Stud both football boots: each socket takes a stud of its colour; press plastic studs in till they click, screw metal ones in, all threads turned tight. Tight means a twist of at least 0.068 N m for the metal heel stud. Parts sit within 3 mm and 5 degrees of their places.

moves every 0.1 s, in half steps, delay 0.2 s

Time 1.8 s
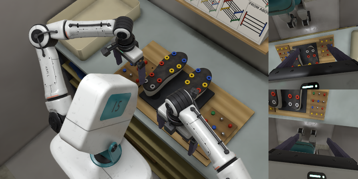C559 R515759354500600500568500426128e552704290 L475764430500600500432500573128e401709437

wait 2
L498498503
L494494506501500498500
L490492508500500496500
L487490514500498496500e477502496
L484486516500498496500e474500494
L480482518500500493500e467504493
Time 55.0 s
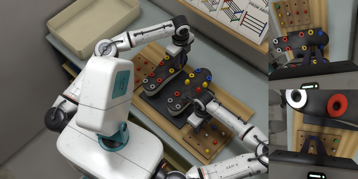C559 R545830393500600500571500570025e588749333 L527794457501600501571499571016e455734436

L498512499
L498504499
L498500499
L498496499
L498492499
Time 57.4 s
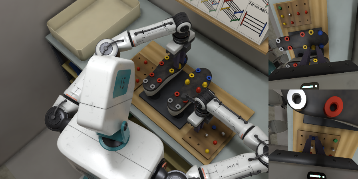C559 R545826394500600500571500570016e587746332 L526789457500600500571500571025e456732434

R499430502 L431480504e421470540
R499420502 L414492505e406474542
R500414507 L406498506e399484538
R501412514 L402500505e399492534
R501414526 L400500504e400496525
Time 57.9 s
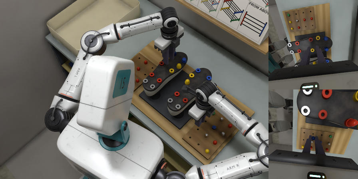C559 R545808394500600500571500570016e586738331 L510784458500600500571500571025e434726443

R502420540 L400500504e402500517
R502434557 L402502505e405504512
R504450572 L401504507e406508506
R504468584 L404516506e408516502
R506484589 L406532506e412524500
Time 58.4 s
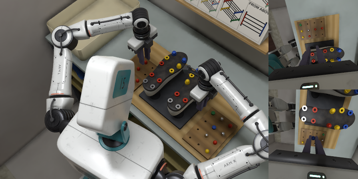C559 R545787405500600500571501570016e580729341 L483784459501600500571499571025e407726448

R507494592 L419550504
R507500592 L436570502
R507502592 L456582504
R506504589 L473586503
R505504582 L486582501e489526503
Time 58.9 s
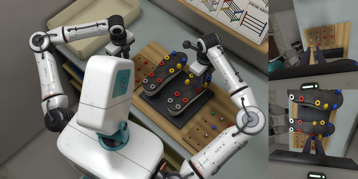C559 R547783429499600499571501570016e568729361 L462797460500600500571500571025e387736448

R505506570 L493576500
R506512557 L500564500
R505522542 L500552500
R503524527 L500538500
R502522513 L500528500
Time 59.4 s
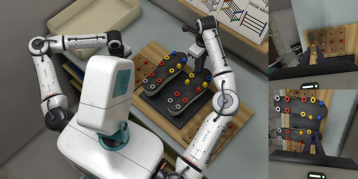C559 R548785448499600499571501570016e554733375 L459817461500600499571501570025e386743449

R501518503 L501518498
R502510501 L500510500
R500504500 L500504500
R500502500 L500502500
hold
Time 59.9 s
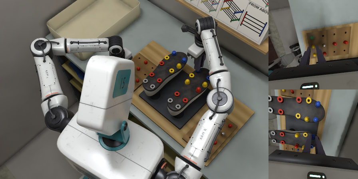C559 R548790450500600500571500570016e553735376 L459823461500600500571500570025e386745449

hold
hold
R500506500 L500502500
R500510500 L502506501
R500512500 L502512501
R500512500 L500514500
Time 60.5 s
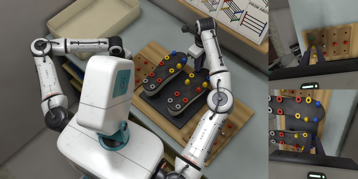C559 R548791450500600500571500570016e554736376 L459824461500600500571500571025e386745449

R498512499e502498497 L498516499
R498510499 L500516500
R500512500 L500514500
R502514501 L500512500
R502518501 L500508500
